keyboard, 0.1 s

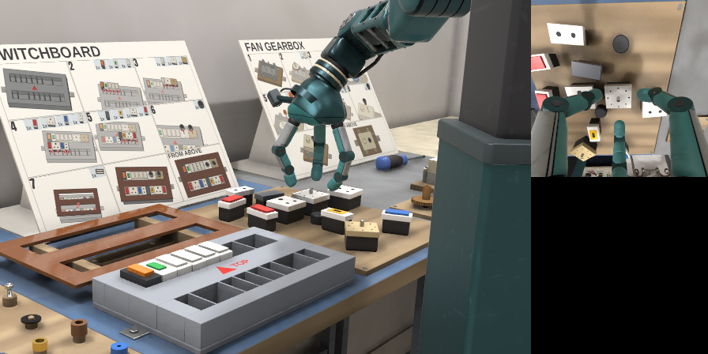R 91 281 1175, 0 100 0, 94 0 33, 60, tips 0 -38 152, 33 19 153, -33 19 152. Base. Camera 340, 1 23 97, 100 -4 0

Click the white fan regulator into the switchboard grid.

> a2 f5 q1
